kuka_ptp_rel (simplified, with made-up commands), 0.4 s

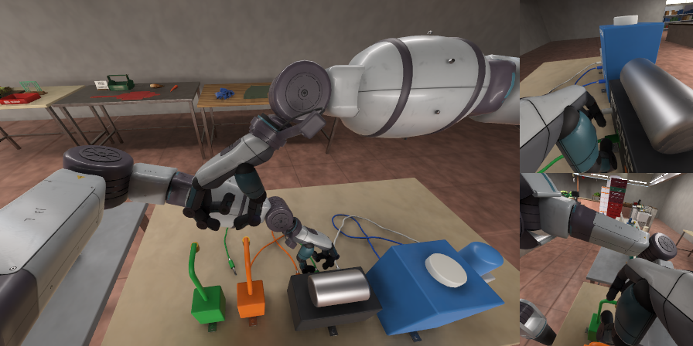R joints 112 47 -91 135 123 -52 2, 319 25 1256, -38 4 -93, 9 100 0, 10, tips 24 37 134, 26 80 135, 9 55 93. L joints 89 15 -114 106 96 -27 6, 359 -230 906, -44 -6 -89, -15 99 1, 13, tips 24 -35 133, 26 -82 135, 9 -54 92. Torso joints 559. Base. Camera 125 -10 1548, 75 -9 -65, -11 -99 0

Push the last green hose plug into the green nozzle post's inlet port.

R: PTP_REL {A1 0.12, A2 -0.04, A3 0.06, A4 0.02, A5 0.00, A6 -0.02, A7 0.10}
R: GRIP(9.7)
L: PTP_REL {A1 6.54, A2 3.51, A3 -0.12, A4 1.73, A5 -1.56, A6 -2.08, A7 5.56}
L: GRIP(13.3)
L: SET_middle({middle_x -0.5, middle_y 0.3, middle_z 0.9})
